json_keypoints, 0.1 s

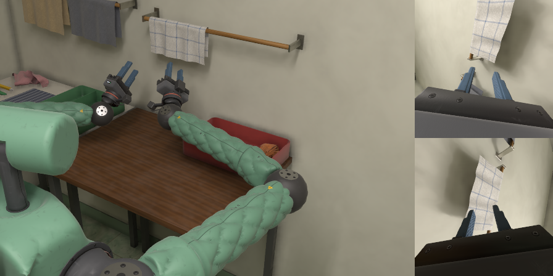R 903 266 302, 75 48 46, -65 39 65, 40. L 872 443 275, 82 0 57, 57 -1 -82, 40. Camera -357 -710 903, 73 48 -48, 56 -83 2
{"right": {"points": [813.8, 209.3, 246.3, 923.0, 254.6, 282.5, 883.6, 278.2, 321.6]}, "left": {"points": [772.6, 443.0, 207.3, 888.6, 442.9, 250.4, 854.5, 443.2, 300.1]}}

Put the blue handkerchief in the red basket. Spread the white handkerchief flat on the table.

{"right": {"points": [813.0, 212.2, 237.6, 923.7, 248.1, 279.5, 885.1, 267.1, 321.8]}, "left": {"points": [779.9, 443.3, 207.6, 895.4, 443.3, 251.9, 860.8, 443.7, 301.3]}}
